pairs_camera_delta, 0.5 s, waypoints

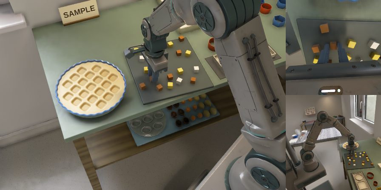R 36 -69 1027, -1 58 81, -41 -74 53, 21. Camera 829, 1 -58 -81

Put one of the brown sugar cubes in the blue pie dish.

position x=+0 y=+1 z=+1 rotation rx=+0.1 ry=+0.0 rz=+0.1 grip=-6
